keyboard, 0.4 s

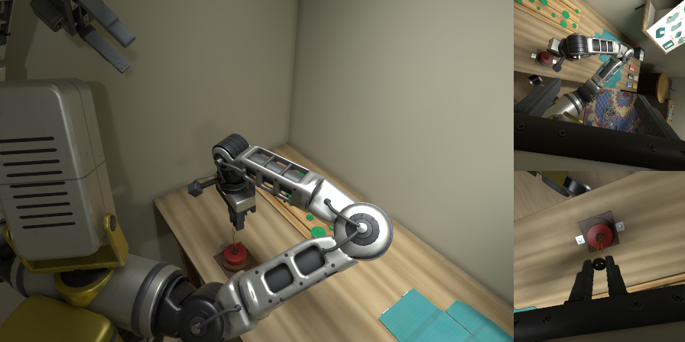R -48 593 516, 1 100 1, -50 0 87, 19. L -203 173 486, 68 70 -19, 42 -59 -69, 110. Base. Camera 754, 0 64 77, 100 0 0

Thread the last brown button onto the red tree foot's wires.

R> a7 f2 s2 x6
